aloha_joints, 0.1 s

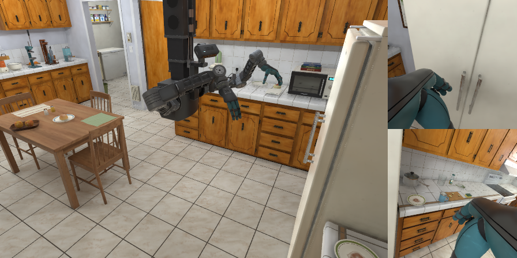R joints 140 58 -109 110 -103 97 -84, 525 -316 1369, 24 7 -97, 65 -76 10, 96, tips 15 -12 123, 21 106 124, 4 106 125, -13 107 122. L joints 89 50 -46 102 68 -95 86, 579 231 1402, 27 -53 -81, -85 -52 5, 96, tips 15 12 123, 21 -106 124, 4 -106 125, -13 -107 122. Torso joints 502. Base. Camera 889 -1347 1824, -45 77 -45, 86 50 0
[1.559, 0.874, -0.795, 1.779, 1.182, -1.664, 1.498, 1.00, 0.015, 0.012, 0.123, 0.021, -0.106, 0.124, 0.004, -0.106, 0.125, -0.013, -0.107, 0.122, 2.446, 1.016, -1.894, 1.918, -1.789, 1.700, -1.468, 1.00, 0.015, -0.012, 0.123, 0.021, 0.106, 0.124, 0.004, 0.106, 0.125, -0.013, 0.107, 0.122, 0.502, 0.000, 0.000, 0.000]

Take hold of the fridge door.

[1.561, 0.872, -0.796, 1.774, 1.180, -1.664, 1.495, 1.00, 0.015, 0.012, 0.123, 0.021, -0.106, 0.124, 0.004, -0.106, 0.125, -0.013, -0.107, 0.122, 2.445, 1.013, -1.894, 1.913, -1.790, 1.699, -1.469, 1.00, 0.015, -0.012, 0.123, 0.021, 0.106, 0.124, 0.004, 0.106, 0.125, -0.013, 0.107, 0.122, 0.502, 0.034, 0.000, 0.024]
